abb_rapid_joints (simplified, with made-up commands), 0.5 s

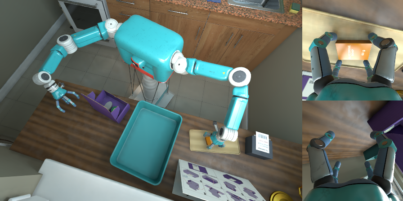R joints 81 51 -60 63 115 -76 -68, 618 -196 121, 7 59 -81, -9 81 58, 106, tips 0 -59 123, 59 0 124, 0 60 123, -60 0 123. L joints 56 117 -87 93 116 -58 -22, 278 680 21, 0 0 -100, -100 6 0, 93, tips 0 53 123, 54 0 123, 0 -53 123, -53 0 123. Torso joints 303. Base. Camera 635 436 991, -35 -23 -91, -57 83 1
T_ROB_R: MoveAbsJ [81.3,50.6,-59.8,62.5,114.7,-75.7,-68.3], v10, fine, tool0;
T_ROB_R: g_MoveTo 105.6;
T_ROB_R: Set_thumb [0.0,-59.5,123.2];
T_ROB_R: Set_index [58.9,0.0,123.5];
T_ROB_R: Set_middle [0.0,59.5,123.1];
T_ROB_R: Set_ring [-59.5,0.0,123.2];
T_ROB_L: MoveAbsJ [56.2,117.4,-86.9,92.8,115.8,-58.0,-22.1], v10, fine, tool0;
T_ROB_L: g_MoveTo 93.4;
T_ROB_L: Set_thumb [0.0,53.4,123.1];
T_ROB_L: Set_index [53.6,0.0,123.1];
T_ROB_L: Set_middle [0.0,-53.4,123.1];
T_ROB_L: Set_ring [-53.2,0.0,123.1];
Set_torso [303.1];
Set_base [0.0,0.0,0.0];

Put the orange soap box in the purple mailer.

T_ROB_R: Set_thumb [0.0,-59.6,123.2];
T_ROB_R: Set_index [59.3,0.0,123.5];
T_ROB_R: Set_middle [0.0,59.3,123.0];
T_ROB_R: Set_ring [-59.9,0.0,123.1];
T_ROB_L: g_MoveTo 79.6;
T_ROB_L: Set_thumb [0.0,46.8,123.1];
T_ROB_L: Set_index [45.5,0.0,123.0];
T_ROB_L: Set_middle [0.0,-45.3,123.1];
T_ROB_L: Set_ring [-45.1,0.0,123.1];
